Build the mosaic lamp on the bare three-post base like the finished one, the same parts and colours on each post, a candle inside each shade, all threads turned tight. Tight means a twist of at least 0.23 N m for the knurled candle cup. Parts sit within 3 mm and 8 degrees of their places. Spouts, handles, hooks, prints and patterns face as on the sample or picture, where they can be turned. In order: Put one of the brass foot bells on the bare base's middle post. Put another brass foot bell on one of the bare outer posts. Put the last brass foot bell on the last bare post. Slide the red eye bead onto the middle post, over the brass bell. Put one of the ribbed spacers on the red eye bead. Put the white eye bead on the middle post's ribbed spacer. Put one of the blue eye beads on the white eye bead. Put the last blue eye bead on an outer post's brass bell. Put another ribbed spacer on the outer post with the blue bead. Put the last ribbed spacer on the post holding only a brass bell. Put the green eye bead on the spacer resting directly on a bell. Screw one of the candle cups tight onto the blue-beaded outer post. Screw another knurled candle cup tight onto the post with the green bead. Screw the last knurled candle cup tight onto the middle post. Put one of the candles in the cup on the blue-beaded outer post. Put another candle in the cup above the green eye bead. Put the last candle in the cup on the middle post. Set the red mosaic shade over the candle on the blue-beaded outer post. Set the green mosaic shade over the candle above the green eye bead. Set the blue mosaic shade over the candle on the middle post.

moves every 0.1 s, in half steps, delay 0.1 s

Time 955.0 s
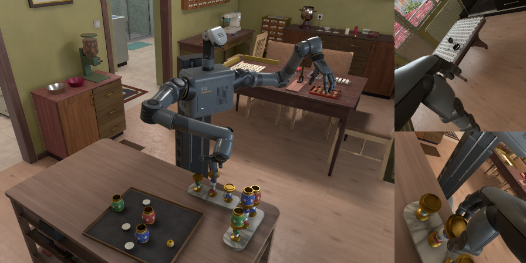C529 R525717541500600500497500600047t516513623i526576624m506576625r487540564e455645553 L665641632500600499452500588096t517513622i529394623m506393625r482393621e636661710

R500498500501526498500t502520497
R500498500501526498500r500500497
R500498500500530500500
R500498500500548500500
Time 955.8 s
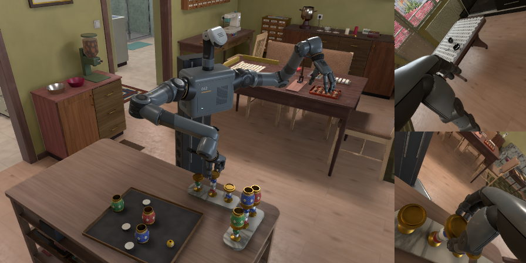C529 R525717541500600499560501580047t516513623i526576624m506576625r487541558e442641558 L665641632500600499452500588096t517513622i529394623m506393625r482393621e636661710

R500498500500510500500
hold
hold
R498498499500498500500t502515498i499492499m500491498
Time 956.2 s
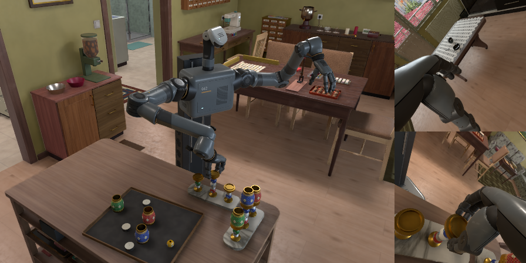C529 R525717541500600500567500574047t516513623i526576624m506576625r487542557e439640560 L666641632500600499452500588096t517513622i529394623m506393625r482393621e636661710

R498498499500494500500t501505500i500497500m500497500
R498498499500486500500t500499500i500501500m500501500
R497500500500476500500t499499500i500501500m500501500e520502488
R497500500500452500500t499498500i500501500m500502500
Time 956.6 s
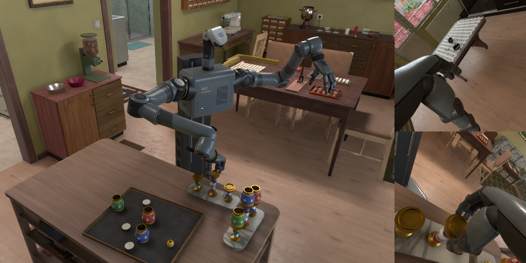C529 R525717541500600500559500581050t517512624i526579625m506578625r487542557e441641559 L666641632500600499452500588096t517513622i529394623m506393625r482393621e636661710

R499500502500428500500t500497500i500502500m500502500
R500500500500420500500t500495500i500505500m500506500r500499502e557516474
R501500498499420502500t500497500m500506499r500499505
R500500500499418502500t501500500m500504499r500499505
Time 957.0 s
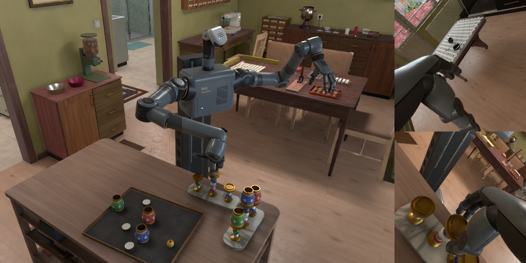C529 R525717540501600500513500599057t516508624i527582625m506582625r487542558e449644555 L666641632500600499452500588096t517513622i529394623m506393625r482393621e636661710

R499500502500418500500r500499506e552508483
R500500500500418500500r500499505
R500500500499420502500t500501500
R502500501499430502500r500500502
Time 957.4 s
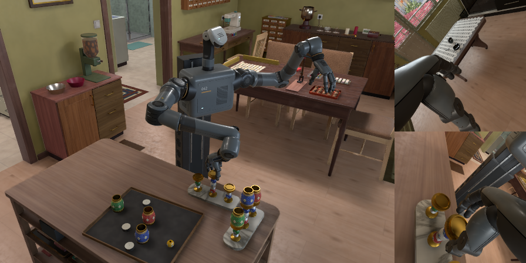C529 R525717541501600500452500588059t517509624i527584625m506585624r487540565e460646551 L666641632500600499452500588096t517513622i529394623m506393625r482393621e636661710

R502500501499444502500e523496493
R500500500499468502500
hold
hold
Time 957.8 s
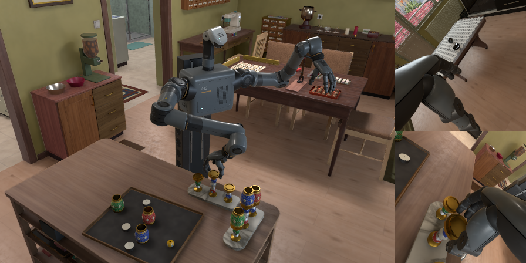C529 R525717541500600500425500567059t517509624i527584625m506585624r487540566e466646550 L666641632500600499452500588096t517513622i529394623m506393625r482393621e636661710

hold
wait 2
R500502500
hold
hold
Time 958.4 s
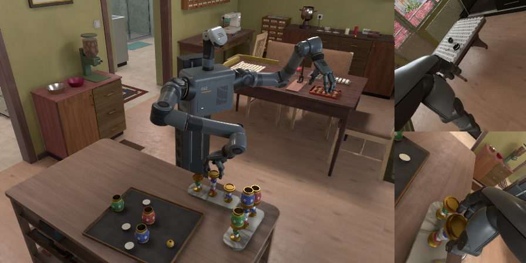C529 R525717540500600500426500567059t517509624i527584625m506585624r487540566e466646550 L666641632500600499452500588096t517513622i529394623m506393625r482393621e636661710

hold
R500500500501504498500t500505500i500495500m500495500
R500500500501508498500
R499500502500518500500t500505500i500495500m500495500
R499500502500532500500t500499500i500495500m500495500
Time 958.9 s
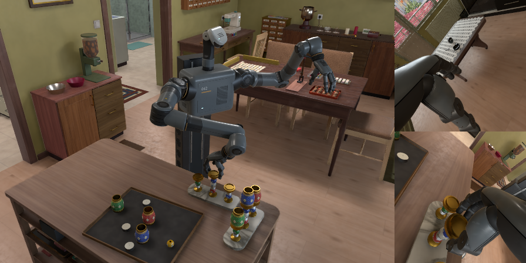C529 R525717541500600500429500570052t517512624i527580625m506581624r487540566e465646550 L666641632500600499452500588096t517513622i529394623m506393625r482393621e636661710

R500500500500552500500i500495500m500495500
R500500500500568500500i500501500m500495500
R500500500500576500500t501505500i500498500m500499500e462492508 Le500500500
R501500498501580498500t501513499i500494499m500496499r500500498
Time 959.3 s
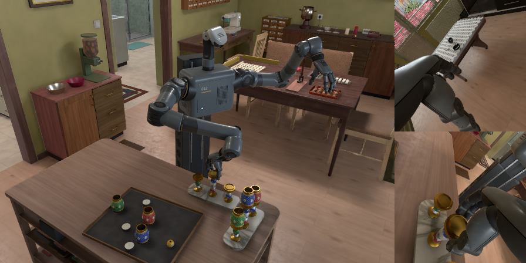C529 R525717541500600500458500591050t516511624i526578625m506577625r487540566e461647551 L666641632500600499452500588096t517513622i529394623m506393625r482393621e636661710

R501500498501580498500t501521498i499490499m500493498r500500497
R500500500500580500500t501520497i499490498m500491497
R500498500500580500500t502521496i499488498m500489497r500500497e441482525
R500500500498576499500r500500497
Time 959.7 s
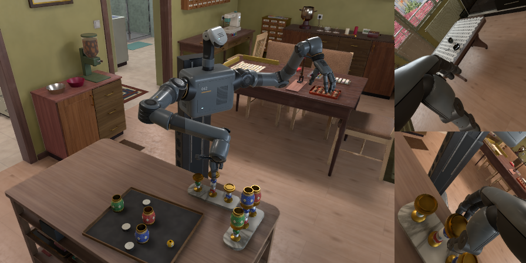C529 R525718541500600500524500597047t516514624i526577625m506577624r487540564e447644555 L665641632500600499452500588096t517513622i529394623m506393625r482393621e636661710

R500498500500568500500t502520497
R500498500501556498500m500490498r500500497
R500498500500532497500
hold
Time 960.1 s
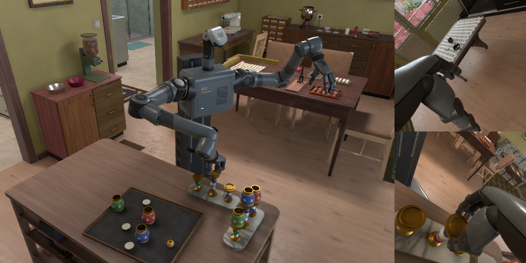C529 R525718541500600500566500575047t516514623i526577625m506577624r487540560e439641560 L666641632500600499452500588096t517513622i529394623m506393625r482393621e636661710

R500498500500500500500t503521497r500501498
hold
Rt502516498i499492499m500492498
R500498500500498500500t500505500i500497500m500497500r500499501
